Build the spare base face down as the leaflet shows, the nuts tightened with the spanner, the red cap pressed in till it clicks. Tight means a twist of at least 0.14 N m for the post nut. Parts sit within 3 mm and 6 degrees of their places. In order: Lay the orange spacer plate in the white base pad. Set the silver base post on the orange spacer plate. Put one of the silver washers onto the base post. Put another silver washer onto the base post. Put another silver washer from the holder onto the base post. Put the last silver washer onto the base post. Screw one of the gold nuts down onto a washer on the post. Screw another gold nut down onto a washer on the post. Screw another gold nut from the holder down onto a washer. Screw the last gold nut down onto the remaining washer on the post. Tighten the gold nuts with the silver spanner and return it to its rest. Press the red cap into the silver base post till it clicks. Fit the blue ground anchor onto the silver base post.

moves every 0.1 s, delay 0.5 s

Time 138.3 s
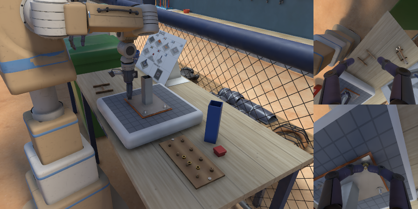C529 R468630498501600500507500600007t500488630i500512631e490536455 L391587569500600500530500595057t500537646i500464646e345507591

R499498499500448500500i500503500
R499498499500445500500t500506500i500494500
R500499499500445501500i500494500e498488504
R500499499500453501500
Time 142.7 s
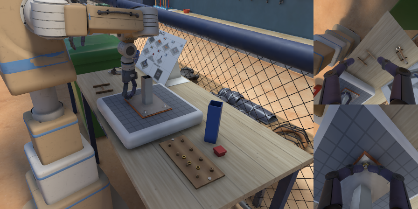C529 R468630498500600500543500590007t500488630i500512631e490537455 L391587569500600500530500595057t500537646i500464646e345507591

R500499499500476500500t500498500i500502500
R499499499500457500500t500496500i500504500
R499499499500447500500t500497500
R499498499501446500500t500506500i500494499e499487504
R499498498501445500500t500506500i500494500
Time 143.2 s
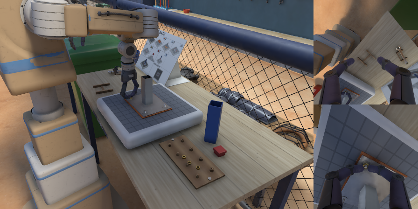C529 R468630498500600500553500585007t500488630i500512631e490538455 L391587569500600500530500595057t500537646i500464646e345507591

R500498498500453500500t500506500
R500499499500491500500t500501498i500497498
R500500499500532500500t500502497i500494495
R500500499500551500500t500504496i500491494e500510498
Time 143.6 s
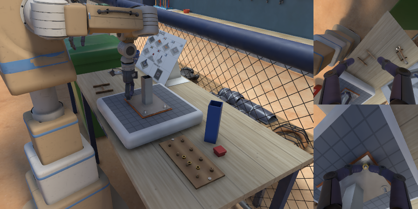C529 R468630498500600500501500600013t500484630i500514631e489535456 L391587569500600500530500595057t500537646i500464646e345507591

R500499498500554500500
R500498498500555500500t500506497
R500498498500552500500t500504497i500493496
R500498498500532500500t500501499i500498499
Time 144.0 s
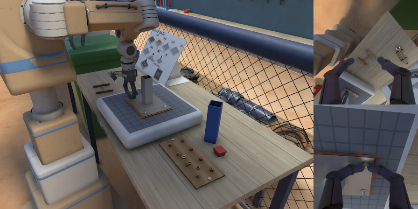C529 R468629498500600500450500587007t500488631i500512632e489532457 L391587569500600500530500595057t500537646i500464646e345507591

R500499499501506500500t500499500i500501500
R499499499501478500500t500496500i500503500e500493502
R499498498500456500500i500504500
R500498498500448500500
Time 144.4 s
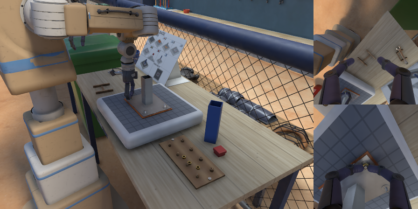C529 R468630498500600500536500593007t500488630i500511631e490538455 L391587569500600500530500595057t500537646i500464646e345507591

R500499499500446500500t500506500i500494500
R499499499500446500500i500494500e498488504
R499498499500452500500
R500499499500492500500t500500499i500497498
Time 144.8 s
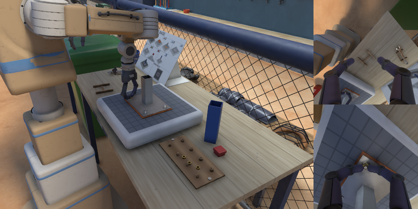C529 R468630498500600500539500592009t500486630i500512631e490537455 L391587569500600500530500595057t500537646i500464646e345507591

R500499499500533500500t500502497i500495496
R500499498500551500500t500504496i500492495e501510497
R500499498500554500500t500506496i500491494
R500499498500555500500i500491495
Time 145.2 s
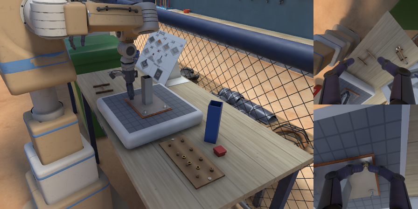C529 R468630498500600500453500588007t500488631i500512632e489531457 L391587569500600500530500595057t500537646i500464646e345507591

R500499498501551500500t500504497i500493496
R500499498501531500500t500501499i500498499
R500499498500507500500t500499500i500501500e499498502
R499499498500479500500t500496500i500503500
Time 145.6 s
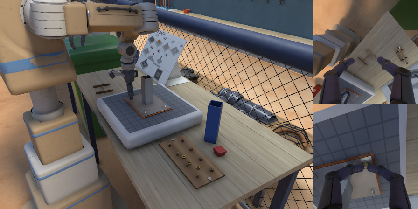C529 R468630498500600500485500599007t500487630i500511631e489534456 L391587569500600500530500595057t500537646i500464646e345507591

R499498499500457500500i500504500
R499499499500447500500
R500499499500446500500t500506500i500494500
R500498499500445500500i500494500e498487505
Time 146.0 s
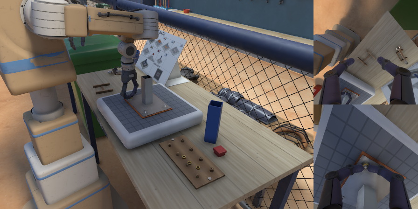C529 R468630498500600500551500586007t500487630i500511631e490539454 L391587569500600500530500595057t500537646i500464646e345507591

R500498498500452500500i500494499
R500499498500491500500t500500499i500497498
R499499498500532501500t500502497i500494496
R499499498500551500500t500504496i500492494e501511496
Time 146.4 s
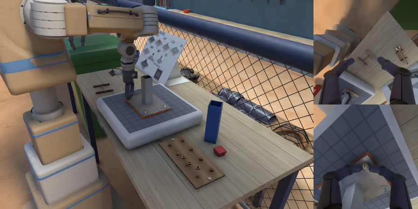C529 R468630497501600500502500600014t500484630i500515631e489535456 L391587569500600500530500595057t500537646i500464646e345507591

R500499498500554500500t500505496i500491494
R500499499500554500500t500505497e500509498
R500499499500552500500t500504498i500493496
R500499498501532499500t500501500i500497499
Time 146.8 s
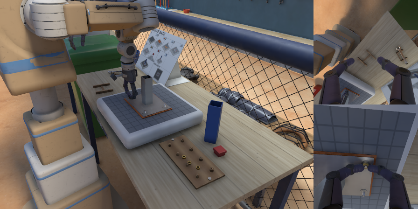C529 R468630498501600500450500587007t500488631i500512632e489532457 L391587569500600500530500595057t500537646i500464646e345507591

R500499498501506500500t500499500i500501500
R500499499500478500500t500496500i500504500
R500499499500457500500
R499498498500448500500i500504500e498487506
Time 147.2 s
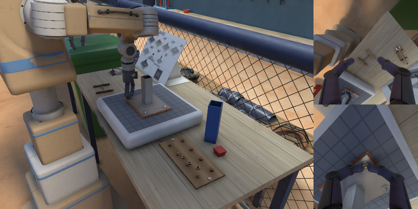C529 R468630498500600500526500597007t500488630i500511631e490537455 L391587569500600500530500595057t500537646i500464646e345507591

R499498499500445500500t500506500i500494499
R499499499500446500500i500494499
R500499498500453500500
R500499499500492500500t500500499i500498499
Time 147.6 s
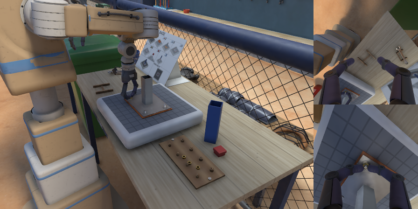C529 R468630498500600500539500592009t500487630i500512631e490538455 L391587569500600500530500595057t500537646i500464646e345507591

R500499499500533500500t500501498i500495497
R500499499501551500500t500504496i500493495e501509497
R500499498501554500500i500492495
R500498498500555500500t500505497
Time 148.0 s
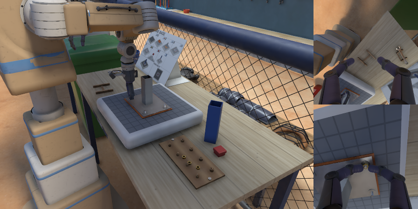C529 R468630498501600500461500592008t500488631i500512631e489533457 L391587569500600500530500595057t500537646i500464646e345507591

R500498498500551500500t500504498i500493497
R499498498500531500500t500501499i500498499
R499499499500506500500t500499500i500501500
R499499499500478500500t500496500i500503500e499494503
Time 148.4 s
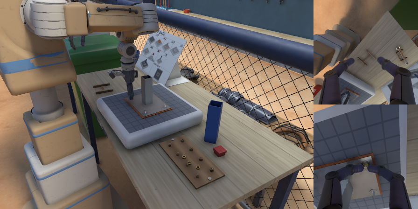C529 R468630498501600500496500600007t500488630i500511631e490535456 L391587569500600500530500595057t500537646i500464646e345507591

R500498498501457500500i500504500
R500498499501448500500t500498500
R499499499500446500500t500506500i500494500e498488505
R500499499500445500500i500494500
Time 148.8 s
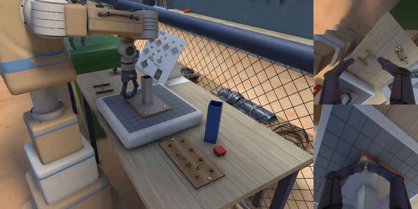C529 R468630498501600500551500586007t500488630i500511631e490539455 L391587569500600500530500595057t500537646i500464646e345507591

R500499499500453500500
R500499498500491500500t500500499i500498498
R500499498500532500500t500502497i500495496e500506499
R500499498500551500500t500504496i500492494
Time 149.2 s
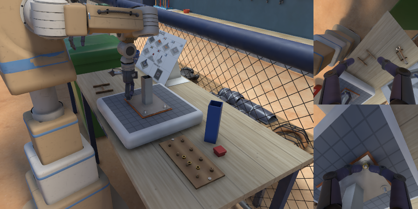C529 R468630498501600500501500600014t500484630i500515631e490536455 L391587569500600500530500595057t500537646i500464646e345507591

R500499499500555500500t500505497i500491495
R500499498500556500500i500491495
R500498498500550500500e500508498
R500499499500532500500
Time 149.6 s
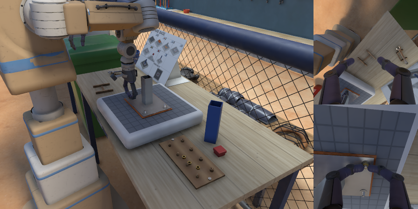C529 R468630498500600500457500590007t500488631i500512632e489533456 L391587569500600500530500595057t500537646i500464646e345507591

hold
R499499499501502500500
hold
hold
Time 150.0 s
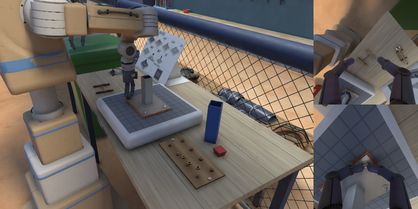C529 R468630498500600500536500593007t500488630i500512631e489538455 L391587569500600500530500595057t500537646i500464646e345507591

R499499499500499500500t500504498i500493496
R499499499500494500500t500501499i500498499
R499499499500476500500t500499500i500501500
R499499499500457500500t500496500i500503500
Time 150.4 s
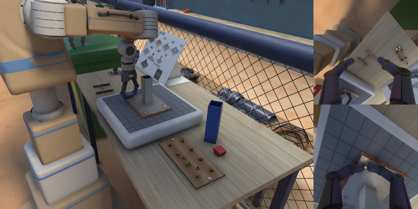C529 R468630498500600500553500585007t500488630i500511631e490538455 L391587569500600500530500595057t500537646i500464646e345507591

R500498498500447500500i500504500e500487503
R500498498500446500500t500501500i500494500
R500499499500445500500t500501500i500494500
R500499499500454500500i500494499
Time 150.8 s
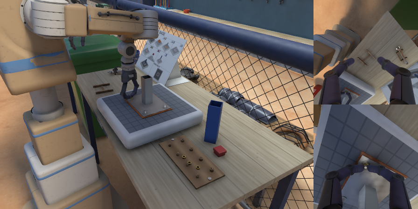C529 R468630498500600500550500587007t500488630i500511631e489538455 L391587569500600500530500595057t500537646i500464646e345507591

R500499498500491500500t500501499i500498498
R500499497500533500500t500503498i500495496e501505497
R500499497500552500500t500504498i500494496
R501499498500555500500t500504498i500492495
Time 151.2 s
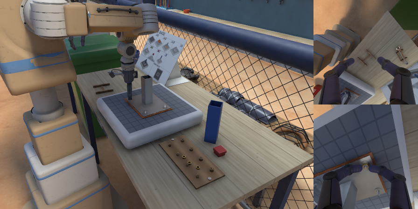C529 R468630498501600500479500598012t500485630i500513631e489534456 L391587569500600500530500595057t500537646i500464646e345507591

R501499497500556500500t500503499i500491495
R500499497501552500500i500493496e501509497
R499499498501533500500t500501500i500498499
R499499498500507500500t500498500i500501500
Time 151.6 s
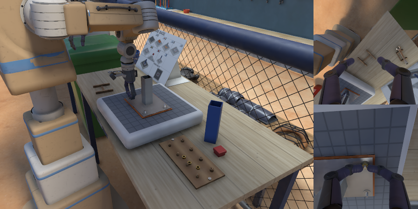C529 R468630498500600500465500594008t500486630i500511632e489533457 L391587569500600500530500595057t500537646i500464646e345507591

R499499498500479500500t500496500i500504500
R499499499500456500500
R499499499500447500500t500498500i500504500
R499499499500446500500t500505501i500494499e498488505
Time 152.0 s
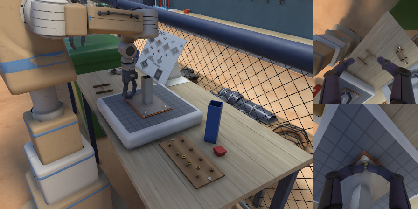C529 R468630498500600500548500587005t500489628i500511631e490538455 L391587569500600500530500595057t500537646i500464646e345507591

R500498499500446500500i500494499
R500498499500454500500t500504501
R500499499500491500500t500500499i500498498
R500499499500532500500t500502497i500495496
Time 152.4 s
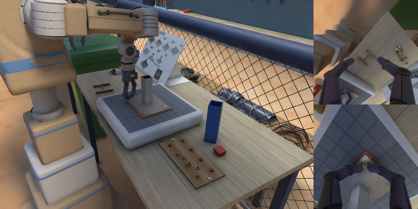C529 R468630498501600500520500598011t500486629i500513631e490537455 L391587569500600500530500595057t500537646i500464646e345507591

R500499499500551500500t500504496i500492495e501510496
R500499498501555500500t500505497
R500499498501556500500t500506497
R499499498500551500500t500504498i500494497e500508498
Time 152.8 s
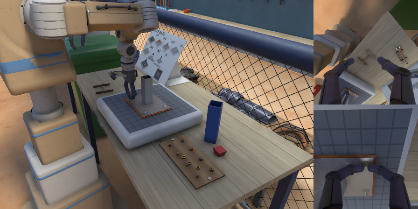C529 R468630498501600500447500585007t500488631i500512632e489532457 L391587569500600500530500595057t500537646i500464646e345507591

R499499498500531500500t500501499i500498499
R499499499500506500500t500498500i500501500
R499499499500479500500t500496500i500503500
R500498499500457500500
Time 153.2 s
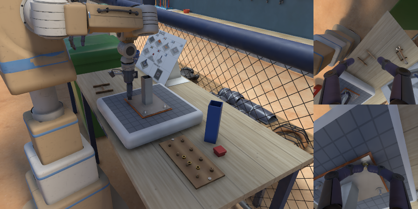C529 R468630498501600500506500600007t500487630i500511631e489536456 L391587569500600500530500595057t500537646i500464646e345507591

R500498498500447500500t500498500i500503500
R500499498500445500500t500506500i500495500e499488504
R500499499500445500500i500495500
R500498499500454501500i500495500
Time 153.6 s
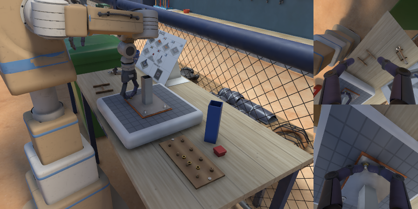C529 R468630498500600500550500586008t500487630i500511631e490538455 L391587569500600500530500595057t500537646i500464646e345507591

R499499499500492501500t500500499i500498498
R500499498500533500500t500502498i500495497
R500499498500552500500t500504496i500493495e501508497
R500499498500554500500t500505497i500492495
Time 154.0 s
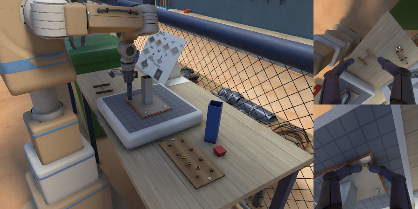C529 R468630498501600500480500598012t500485630i500514631e489534456 L391587569500600500530500595057t500537646i500464646e345508591

R500499499500554499500t500505497i500491495
R499499499500551499500
R499499499501532500500
hold
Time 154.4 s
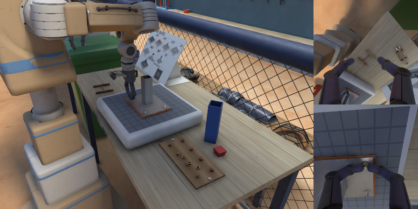C529 R468630498500600500476500597007t500487630i500512631e489534456 L391587569500600500530500595057t500537646i500464646e345507591

hold
R499499499500500500500
Rt500504498i500493496
R500499499t500501499i500498499
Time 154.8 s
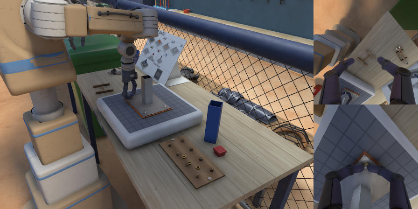C529 R468630498501600499544500590007t500488630i500511631e489538455 L391587569500600500530500595057t500537646i500464646e345507591

R500496498t500499500i500501500
R500486498t500497500i500504500e502483501
R501477494500498500500t500493500i500508500e504476500
R502479479500488500500e512478486
R504487461500478500500i500504500e517478477
R506493447500470500500t500499500e520481467
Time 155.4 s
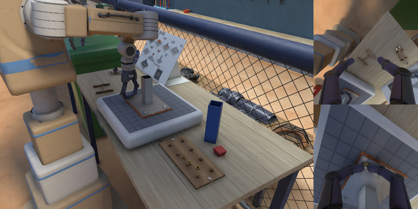C529 R468630498500600500553500585007t500487630i500511631e490539455 L391587569500600500530500595057t500537646i500464646e345508591

R508497441500465500500
R514501440499463500500
R520503441499462500500
R525505445499463500500
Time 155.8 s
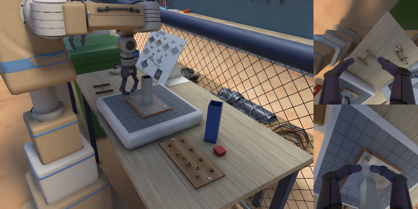C529 R469623494501600500546499589018t500482630i500517631e492531452 L391587569500600499530500595057t500537646i500464646e345507591

R530508448499463500500
R532509449499463500500
R533509449499464500500
R535509451500464500500
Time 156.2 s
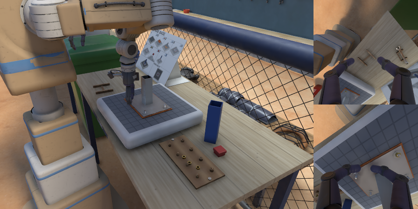C529 R473622470501600501498499600021t500481630i500518631e502526434 L391587569500600500530500595057t500537646i500464646e345507591

R537511454500462500500e486506450
R540512458499462499500e487507464
R543514461499462499500e490507477
R545514468500463499500
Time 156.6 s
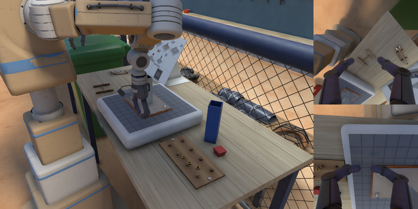C529 R486625448500600501445499584021t500481630i500518631e505526406 L391587569500600500530500595057t500537646i500464646e344508591

R546515472500465499500
R539512479500471499500e502507506
R526507486499480499500e503507508
R513503493500489498500
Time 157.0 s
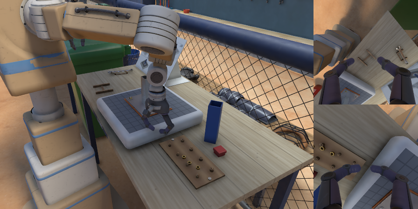C529 R503631427499600501410499543021t500481630i500518631e500529384 L391587568500600500530500595057t500537646i500464646e345508591

R502500499500496499500
hold
hold
hold
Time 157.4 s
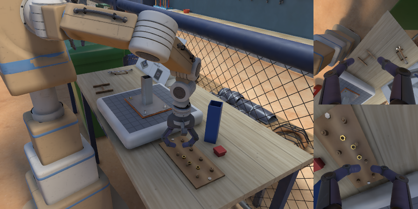C529 R524638414499600500400499491021t500481630i500518631e499532382 L391587569500600500530500595057t500537646i500464646e345507591

R499498500
R499498501
R498498502
hold
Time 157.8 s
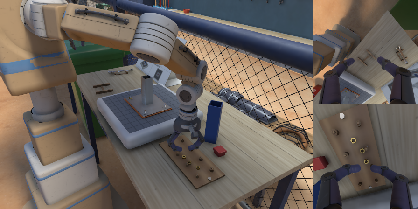C529 R526639414499600500401499485021t500481630i500518631e499532382 L391587568500600500530500595057t500537646i500464646e345507591

hold
hold
hold
hold
hold
